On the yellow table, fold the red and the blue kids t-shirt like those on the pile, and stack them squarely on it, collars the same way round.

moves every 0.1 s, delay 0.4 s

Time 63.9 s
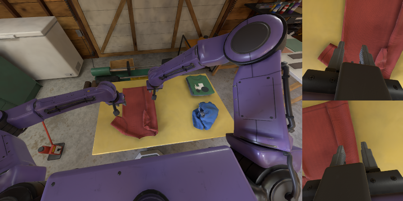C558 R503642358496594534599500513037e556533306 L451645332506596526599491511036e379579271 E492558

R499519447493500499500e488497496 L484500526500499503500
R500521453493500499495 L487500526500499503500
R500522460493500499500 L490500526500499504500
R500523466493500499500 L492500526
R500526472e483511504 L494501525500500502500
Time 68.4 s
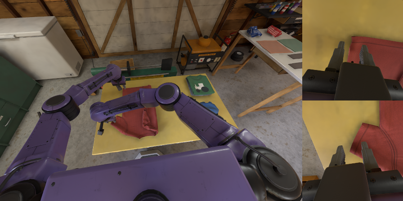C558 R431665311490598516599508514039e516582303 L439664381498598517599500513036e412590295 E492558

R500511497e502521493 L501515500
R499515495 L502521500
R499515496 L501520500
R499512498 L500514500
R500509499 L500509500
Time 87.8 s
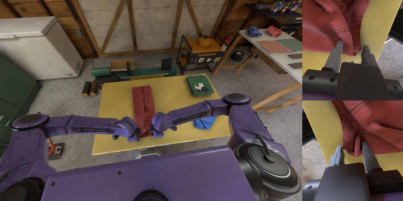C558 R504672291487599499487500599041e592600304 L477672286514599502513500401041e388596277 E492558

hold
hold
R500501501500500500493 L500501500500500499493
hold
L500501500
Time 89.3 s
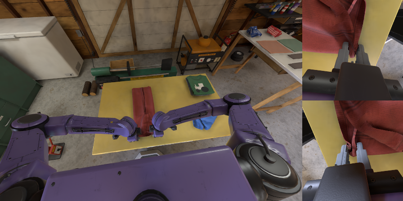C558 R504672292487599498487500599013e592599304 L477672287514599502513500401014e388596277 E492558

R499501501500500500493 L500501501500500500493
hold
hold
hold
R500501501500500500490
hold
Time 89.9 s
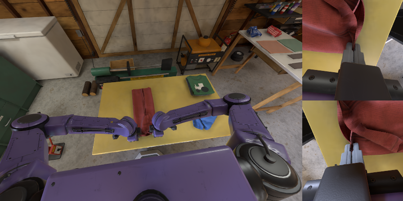C558 R504672292487599498487500599006e592599305 L477672287514599502513500401005e388596277 E492558

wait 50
R500489501 L500489501
R500477502 L500477502
R500467503e504484504 L501467503e497483504
R501466503 L501465503e497483503
R500465503498500500500 L500465503498500500500e497482503
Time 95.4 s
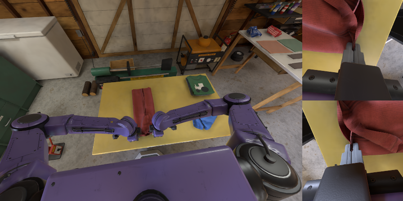C558 R504672292487599498487500599005e592599305 L477672287514599502513500401005e388596277 E492558

R500465503497500500500 L500465504497500500500e498480504
R499465506496500499500 L499466505496500500500e498481503
R499466507496500499500 L499466507496500500500
R498467509495500499500 L499467509495500499500
R498468511495500500500 L499467511495500499500
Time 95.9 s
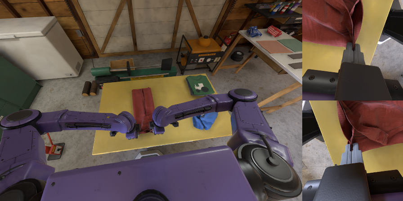C558 R504659293487599498487500599004e594593306 L477659288514599502513500401005e387589279 E492558

R498469514495500499500e501484503 L499469513496500499500
R498470516 L498470516497500500500
R498471519497500499500 L497471520497500500500e501487502
R497473522497500500500 L497472523497500500500
R497476526497501500500 L497476525497500500500
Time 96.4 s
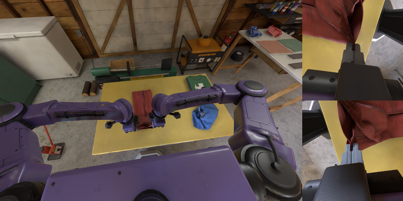C558 R503642297487599491487508599004e594582308 L477642292515599494513492401005e386578280 E492558

R496480528497500500500 L497479527497500500500
R496485529e492495504 L496485529
R496489529498500499500 L496489530498500499500
R496493531498500499500 L495493531498500499500e507501506
R496494532498500500500 L496494532e508502507
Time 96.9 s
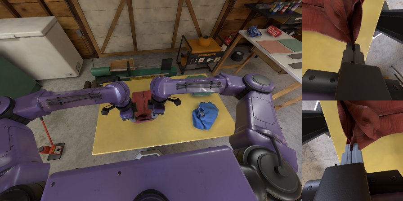C558 R503630306488598486488512598004e593576309 L475630301515598490513488402005e387573281 E492558

R496496535498500500500 L495496534498500500500e511502509
R496497534 L496497534e511502509
R498499524 L497498524499500500500e509501507
R499499511
hold
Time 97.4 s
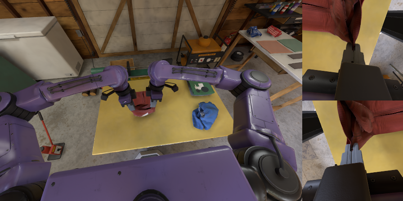C558 R501625320489598482487516598004e589574312 L474625314516598486513484402005e390571284 E492558

hold
L500500499
R500500500499500500500
hold
hold
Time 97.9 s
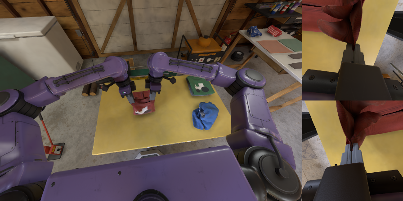C558 R500624329489598481488517598004e586574313 L472624324516597485513482402005e393571286 E492558

hold
hold
hold
hold
hold
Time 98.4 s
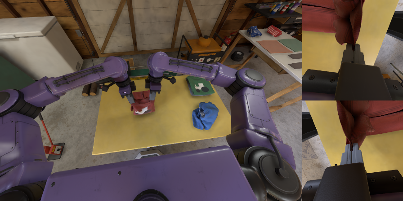C558 R500624329489597481488518598004e586574313 L472624324516598485513483402005e393571286 E492558

hold
hold
hold
hold
hold
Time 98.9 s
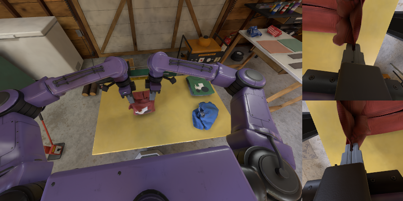C558 R500624329489597481487518598004e586574313 L472624324516598485513483402005e393571286 E492558

hold
hold
hold
hold
hold
hold
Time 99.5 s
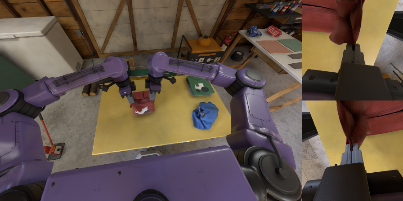C558 R500624329489597481488518598004e586574313 L472624324516598485513483402005e393571286 E492558

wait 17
R502501510 L502501509499500500500
R503502519499500500500 L503502519
R505504526 L504504526
R505505526498500500500 L504505527499500500500
R504506525e491507503 L504506525499500500500
R503507524499500499500 L503506524499500500500e516507510
R503508523499501499500 L502508523499500500500
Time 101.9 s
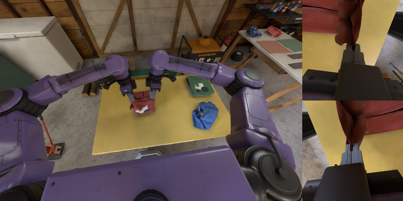C558 R501625334489597480487519597004e584574313 L473625329516597484513482403005e396571289 E492558

R502509523 L502509523
R502509523 L502510523
R502511522 L502510522
R502513521501500500500 L501512522
R501514521502500500500 L501514521502500500500
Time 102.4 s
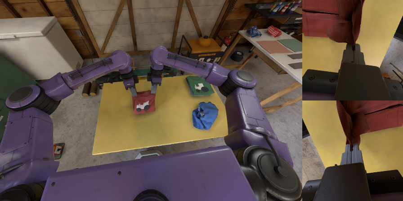C558 R502628344489597478488521597004e581577314 L474628339516597482513479403005e403574292 E492558

R501516521 L501517521e515513505
R501518521502500500500 L500518520502500500500
R500519519 L499518520502499500500
R499518519502500501500 L499518519503499500500
R498518517503500501500e488513501 L498519518503500500500
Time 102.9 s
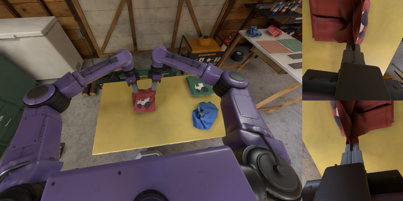C558 R503633354489597479488520597004e576579316 L475634349516597482512480403005e410576296 E492558

R497519517504500500500 L496520516504500501500
R495520516504500500500 L495520516504500501500
R494521515504500500500 L493520515505500501500
R493522514504500501500 L493521515504500500500
R492522513504500501500 L492521514504500500500e505512499
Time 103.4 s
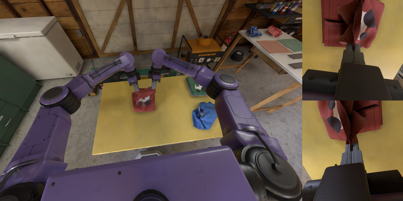C558 R502642363488598482488517598004e571583316 L475642358516598485513483402005e417581298 E492558

R492521513504500501500 L492522512504500500500e505513500
R492522511504500500500 L493522511504500501500e505511499
R493522510504500500500 L492522510504500501500e505511499
R492523509 L492523509
R492523508503500500500 L492523508503500500500
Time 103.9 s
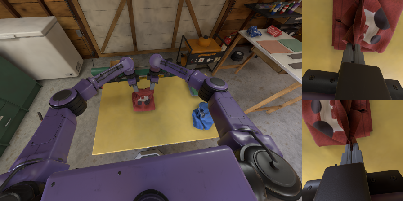C558 R499652370488598487488511599004e564588316 L472652365516598491513489401005e421585298 E492558

R492522507 L492523507
R495515505 L494515505
hold
hold
L500500499501500501500
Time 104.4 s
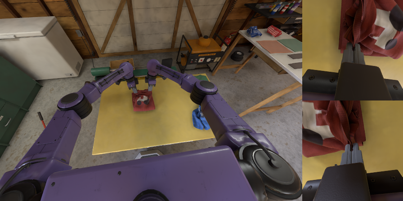C558 R496662374488599492487507599004e556592315 L468662369515599495513494401005e424590298 E492558

hold
hold
hold
hold
L500499500
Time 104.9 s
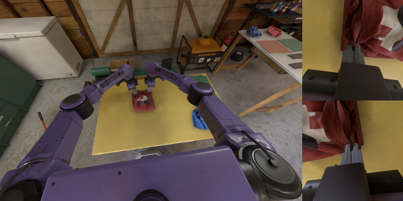C558 R495665375488599492487506599004e553593315 L467665370514599497513495401005e425592297 E492558

hold
hold
hold
hold
hold
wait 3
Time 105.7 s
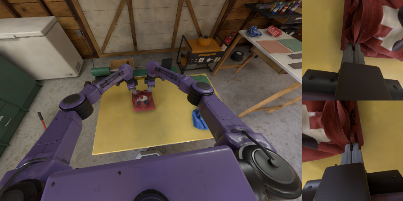C558 R495665375488599492487506599004e553593315 L467665370514599497513495401005e425592297 E492558

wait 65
R500501501501500500500 L498501502501500500500
R500502502502500501500 L497503503502500500500
R501503503503500501500 L495504504502500500500
R501503503503500501500 L495504504503500500500
R501503503503500500500 L495503504
R501503503503500500500 L495503504503500501500
hold
hold
L499500500
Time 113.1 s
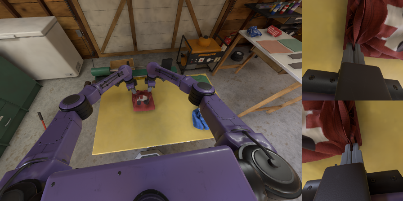C558 R495666376486599496487502599004e554594315 L465666372515599500513498401005e423592297 E492558

hold
hold
hold
hold
hold
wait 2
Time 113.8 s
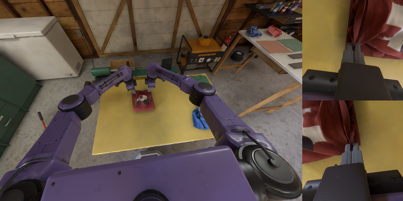C558 R495666377486599498487501599004e555594315 L464667372514599502513500401005e423592297 E492558

hold
hold
hold
R501500500501500500524 L499500500500500500523
hold
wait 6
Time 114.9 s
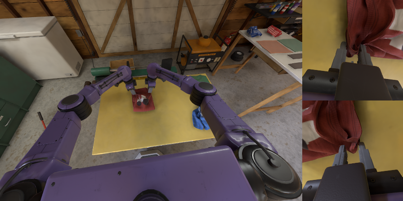C558 R495666377486599498487500599028e556594315 L464667372514599502513500401028e423592297 E492558

hold
hold
hold
hold
hold
hold
hold
hold
hold
hold
hold
R500500500
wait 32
R500494500 L500494500501500500500
R501482501502500501500e511496502 L499481501502500499500
R502473502503501503500e520492502 L497471502504499498500
R504472502503503504500e522492502 L496471501504497497500
R504477501501506504500e518493501 L496477500502494497500
R505483500499512503500 L495483498500488497500
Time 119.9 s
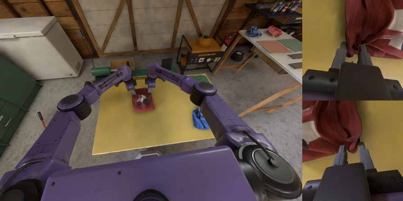C558 R495664377486599499487499599028e557593315 L464665372514599503513501401028e421591297 E492558

R506488499497516503500 L494487498498484496500e486497496
R507490498496519503500 L493489496497482496500
R508491496496519503503 L493491494497481496503
R509491494496519503500 L493491492497481496500
R511492493496519503509 L492493491497481496510
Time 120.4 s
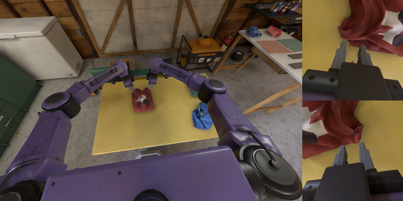C558 R497655377481598503498497600028e564590316 L462655372517598508523504403028e414587296 E492558

R512493492496519503500e522497496 L491493490496481496500
R512495491496519503510e522499495 L491494489496481496509
R513495490496519503500e523499494 L490495488497481496500
R514497489496519503510e524498493 L490497486497481496510
R516497488496518503500e525498492 L488498485497481496500
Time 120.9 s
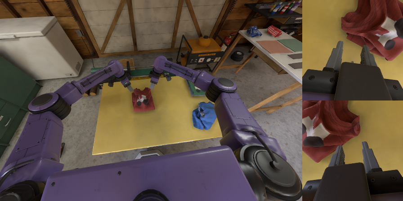C558 R501651375477597503528503596040e572588315 L459651369521597509551497414041e406585293 E492558

R514498489497515502500 L490498487497485497500
R509499493498509501500 L494499492498491498500
hold
hold
hold
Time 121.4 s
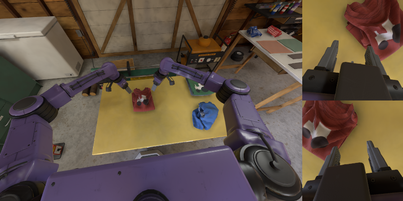C558 R508649371474596505554511583060e583587313 L454649364524596512574489434060e397583288 E492558

hold
R497502500498506500500 L503502501498494500500e503503501
R494505501496512499500 L505505502496488500500
R492507501494517499500 L507507503494484500500
R492508502494517499497 L508508503494483500500
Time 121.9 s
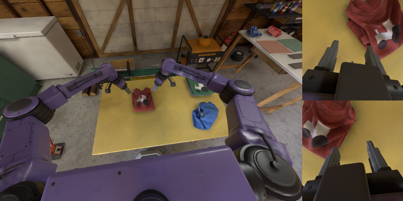C558 R509649369474596505559512580060e586586311 L453649362525596512577488438060e395582286 E492558

R492507501494517499500 L508507503494483499500
R492507501495517499500 L509507503494483499500
R492507500495517498500e488503503 L508507503494483500500e512503507
R492507500494517499500 L509507503494483500500
R492508501494517499500 L508507503494483500500
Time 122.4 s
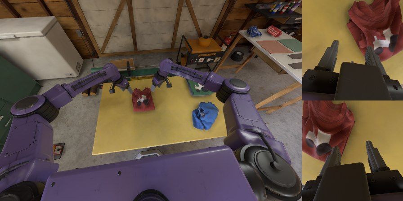C558 R506652370476597503574516565057e583586313 L456652363523597510588484455060e398583288 E492558

R492507501494517499500 L508507503494483500500
R492507501495517499500 L508507502494483500500
R492507500494517499500 L508507502495483499500
R492507501494517499500 L508507503495483499500
R492507501495516499500 L507507503495484499500
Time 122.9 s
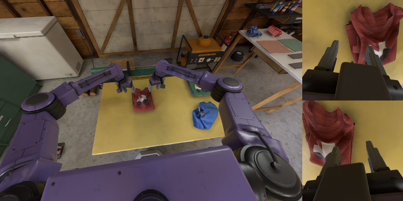C558 R502655370478598500590520539057e575586315 L460655365521598506597480485060e405583292 E492558

R494504501497511499500 L505504502496489500500
Re496503500 L502502501
Le502504501
R500500499500500500500
hold
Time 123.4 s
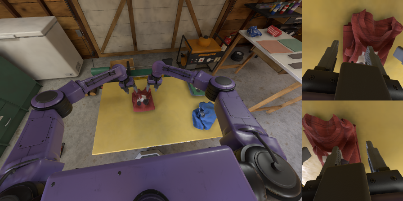C558 R499658371479598497597521515057e570586316 L463658366521598503597479510060e409583295 E492558

hold
R497509499500500500497 L502509500
R495518499 L504518500500500500503
R494523499500500500496 L504524500
R495521500 L503521501
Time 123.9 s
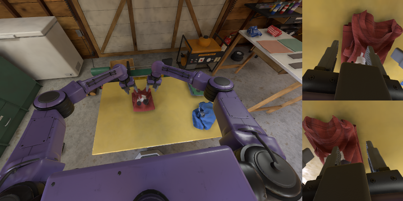C558 R498658371480598497597520512057e569587316 L464658366521598503597479513060e410584295 E492558

R497518500 L502517500
R498514499 L501513500
R500511500 L500511499
R500509500 L500509500
R500507500 L500507500
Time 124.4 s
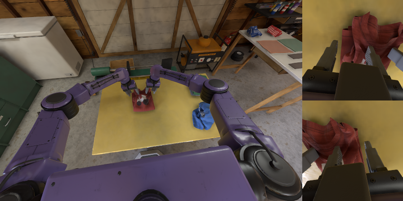C558 R496666370480598497597520512052e566590315 L465666366521598502597479513063e413587295 E492558

R500505500 L500505500
hold
hold
hold
hold
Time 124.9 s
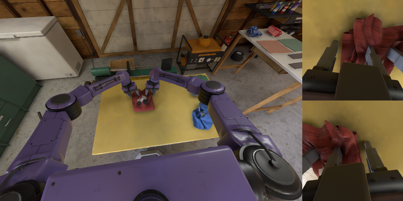C558 R496671370480598497597520512052e564592315 L465671366521598503597479513063e415590295 E492558

hold
R500500500500500500494 L500500500500500500493
hold
R500501500 L500501500
hold
R500501500500500500494 L499501500500500500493
hold
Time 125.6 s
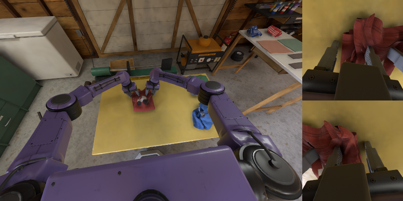C558 R496671370480598497597520512046e564592315 L465671366521598503597479513056e415590295 E492558

R500501500500500500495 L500501500500500500492
L500501500500500500493
R501501500500500500494 L500502500500500500493
hold
R501501500
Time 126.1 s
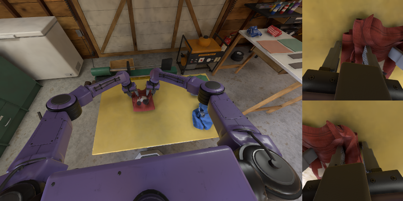C558 R496671370480598497597521512040e564592315 L465671366521598503597479513049e415590295 E492558

L500501500
hold
hold
hold
hold
hold
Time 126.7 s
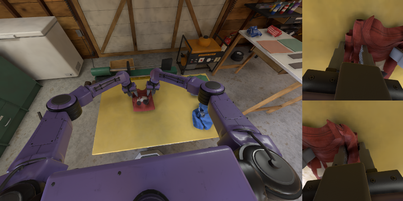C558 R496672370479598497597521512029e564593315 L465671366521598503597478513034e415590296 E492558

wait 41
R500501500500500499493 L500501500500500501492
hold
hold
hold
hold
hold
R501501500500500500494 L500502500500500500493
hold
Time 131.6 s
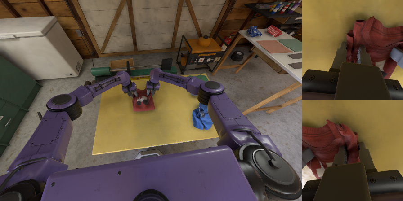C558 R496672370480598497597520512023e564593315 L465671366521598503597479513027e415590296 E492558

R501502500
Re500505498
R500502500500500500493 L500502500500500500493e500504499
hold
R501503500 L500502500
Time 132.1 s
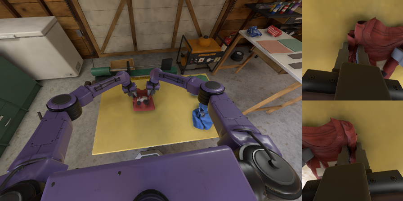C558 R496671370480598497597521512017e564592315 L465671366521598503597479513020e415590296 E492558

hold
hold
R500503500500500500494 L500502501499500501493
R500503500500500499494 L500502501499500501493
L500501501500500500495
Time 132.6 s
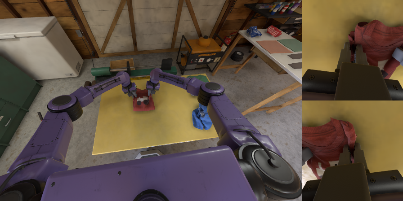C558 R496672370479598498597521512012e565594315 L465672366521598503597479513013e415591295 E492558

R501505501 L500501501
hold
hold
hold
hold
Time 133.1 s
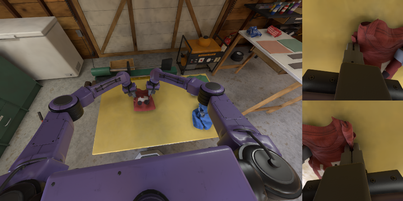C558 R496671371479598498597521512006e564594315 L465672367521598503597479513002e416591296 E492558

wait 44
R501506500
L500502501
hold
hold
hold
R501499500 L500494500
R502492500 L500487500
R502486500 L500482500
R501481500500500500490 L500481499
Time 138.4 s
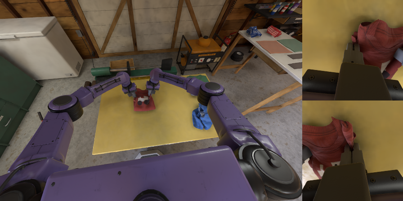C558 R496671371480598498597521512006e564594315 L465672367521598503597479513002e415591296 E492558

R500479499 L500480499
R500479499 L500479499
R500480499 L500480499e495492500
R500482499 L500481499e495494500
R500487500 L500488500
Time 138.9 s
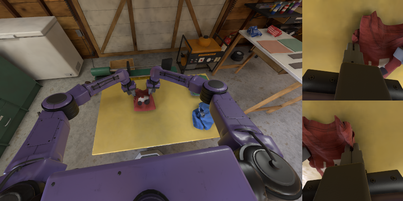C558 R497666370480598498597520512005e566591315 L465666366521598503597479513002e413588295 E492558

L500494500
hold
hold
hold
hold
